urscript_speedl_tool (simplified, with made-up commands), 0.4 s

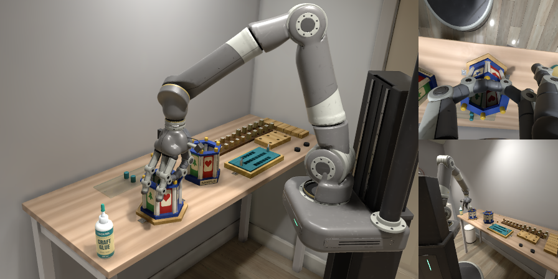R -79 650 1155, 0 100 0, -62 0 -79, 0, tips 0 -11 155, 30 95 176, 0 5 157, -30 94 176. Base. Camera 788, 2 40 91, 100 -4 0

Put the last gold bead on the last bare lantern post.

speedl(in_tool([-0.035, -0.034, -0.063, -0.02, -0.04, 0.02]), a=5)
rq_move(229)
set_thumb([0.000, -0.069, 0.030])
set_index([0.000, 0.062, -0.037])
set_middle([0.000, 0.099, 0.046])
set_ring([0.000, 0.064, -0.039])
set_base([0.000, 0.000, 0.000])
